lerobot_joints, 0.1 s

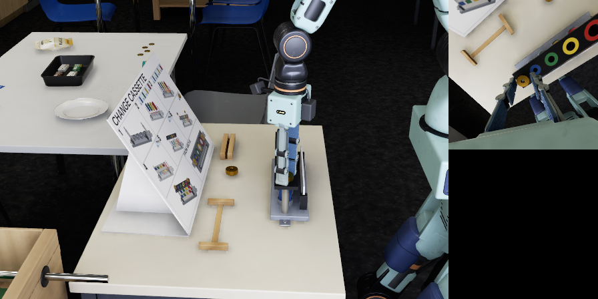R joints 2 19 6 133 -5 27 -151, 374 24 916, 1 0 -100, -36 -93 0, 38. Torso joints 388. Base. Camera 408 1173 1548, 8 -89 -45, -100 -8 -2
{"j1.pos": 1.7, "j2.pos": 19.3, "j3.pos": 6.3, "j4.pos": 133.3, "j5.pos": -4.6, "j6.pos": 27.0, "j7.pos": -150.6, "grip.pos": 27, "t1.pos": 387.7, "forward.pos": 0.0, "left.pos": 0.0, "turn_left.pos": 0.0}

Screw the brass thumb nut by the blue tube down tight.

{"j1.pos": 5.4, "j2.pos": 19.5, "j3.pos": 10.2, "j4.pos": 133.3, "j5.pos": -7.1, "j6.pos": 27.2, "j7.pos": -162.5, "grip.pos": 27, "t1.pos": 387.7, "forward.pos": -0.1, "left.pos": 0.0, "turn_left.pos": 0.0}
